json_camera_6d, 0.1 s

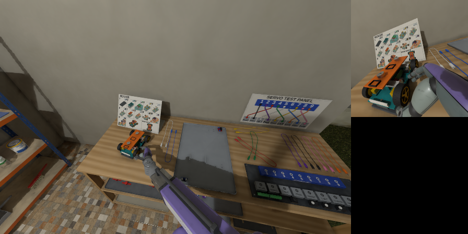R -266 260 946, -77 21 60, 38 -60 70, 73, tips 15 4 122, 24 91 122, 6 92 123, -8 31 78, -18 33 71. Base. Camera 1680, 0 -76 -65
{"arm": {"position": [-0.266, 0.260, 0.946], "rotation": [-0.510, -0.770, -0.384, 0.381, -0.602, 0.702], "gripper": 0.073, "thumb": [0.015, 0.004, 0.122], "index": [0.024, 0.091, 0.122], "middle": [0.006, 0.092, 0.123], "ring": [-0.008, 0.031, 0.078], "little": [-0.018, 0.033, 0.071]}, "base": [0.000, 0.000, 0.000]}

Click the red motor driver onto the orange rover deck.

{"arm": {"position": [-0.262, 0.259, 0.942], "rotation": [-0.509, -0.770, -0.383, 0.381, -0.601, 0.702], "gripper": 0.073, "thumb": [0.015, 0.004, 0.122], "index": [0.024, 0.091, 0.122], "middle": [0.006, 0.092, 0.123], "ring": [-0.008, 0.031, 0.078], "little": [-0.018, 0.033, 0.071]}, "base": [0.000, 0.000, 0.000]}
